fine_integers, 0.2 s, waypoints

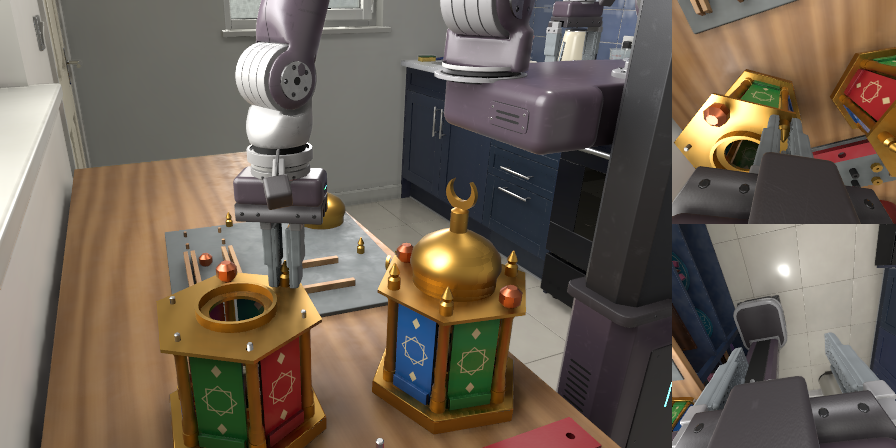R 329 -249 328, 0 0 -100, 0 -100 0, 94. L -60 529 164, -1 0 -100, -49 -87 1, 13. Base. Camera -602 691 464, 85 -36 -39, -39 -92 0
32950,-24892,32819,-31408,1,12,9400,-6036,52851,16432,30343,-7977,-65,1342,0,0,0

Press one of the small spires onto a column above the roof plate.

32955,-25039,32767,-31411,0,13,9400,-5954,52581,14931,30318,-7971,-79,37,9,22,-7
